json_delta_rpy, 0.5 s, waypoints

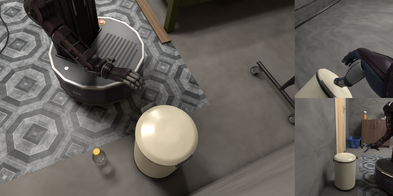R 333 -243 437, 83 -10 -56, 56 0 83, 48, tips 13 9 104, 18 70 105, 3 70 105, -10 71 102, -23 72 92. Camera 481 -662 1137, -11 47 -87, 93 37 8

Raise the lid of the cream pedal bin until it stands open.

{"arm": {"position": {"x": 1.5, "y": -0.6, "z": -32.3}, "thumb": {"thumb_x": 0.1, "thumb_y": -0.3, "thumb_z": 0.0}, "index": {"index_x": 0.0, "index_y": 0.4, "index_z": 0.0}, "middle": {"middle_x": 0.0, "middle_y": -0.2, "middle_z": 0.0}}}
